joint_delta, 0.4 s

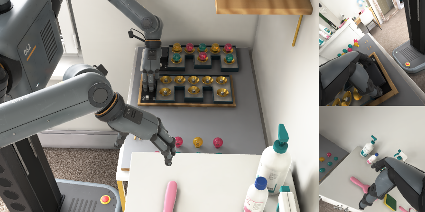R joints 72 111 -58 131 -92 61 -135, 449 -241 1163, -1 -1 -100, 100 1 -1, 96, tips 17 -13 122, 29 106 123, 6 107 125, -18 107 121. L joints -14 81 -19 115 108 -51 -80, 344 343 826, 0 0 -100, -11 99 0, 75, tips 17 -1 123, 28 -92 125, 6 -92 124, -13 -42 59. Torso joints 726. Camera 586 -766 1850, -13 68 -72, 99 15 -3

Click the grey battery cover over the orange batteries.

R500501500500500499500500t500500500i500500500m500500500r500500500 L487518520513515500504499t500500500i500500500m500499500r500501506
